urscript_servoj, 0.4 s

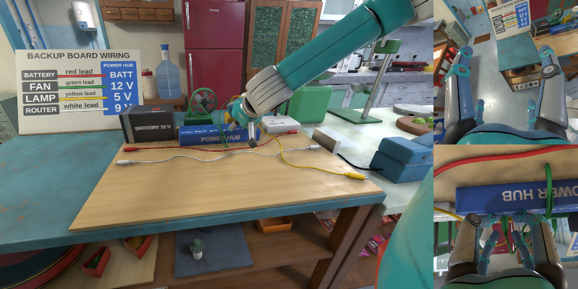R joints 55 82 -88 119 11 -69 77, 477 -480 73, 68 -44 -59, 72 30 62, 33, tips 0 -23 122, 24 0 123, 0 24 123, -24 0 123. L joints 5 75 51 132 -74 81 -51, 341 368 429, 72 -48 -50, -29 -86 42, 126, tips 0 73 123, 73 0 123, 0 -73 123, -73 0 123. Torso joints 469. Base. Head -44 28. Camera 142 -63 271, 64 -61 -47, -69 -72 0
servoj([0.9595, 1.4226, -1.5427, 2.0717, 0.1897, -1.2105, 1.3445]) # right
rq_move(188) # right
set_thumb([0.000, -0.023, 0.122]) # right
set_index([0.024, 0.000, 0.123]) # right
set_middle([0.000, 0.024, 0.123]) # right
set_ring([-0.024, 0.000, 0.123]) # right
servoj([0.0825, 1.3005, 0.8860, 2.2951, -1.2952, 1.4136, -0.8820]) # left
rq_move(0) # left
set_thumb([0.000, 0.073, 0.123]) # left
set_index([0.073, 0.000, 0.123]) # left
set_middle([0.000, -0.073, 0.123]) # left
set_ring([-0.073, 0.000, 0.123]) # left
set_torso([0.469])
set_base([0.000, 0.000, 0.0000])
set_head([-0.7671, 0.4886])

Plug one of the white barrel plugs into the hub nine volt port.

servoj([0.9619, 1.4383, -1.5556, 2.1650, 0.1778, -1.2854, 1.3706]) # right
rq_move(180) # right
set_thumb([0.000, -0.027, 0.124]) # right
set_index([0.023, 0.000, 0.123]) # right
set_middle([0.000, 0.023, 0.123]) # right
set_head([-0.7645, 0.4881])
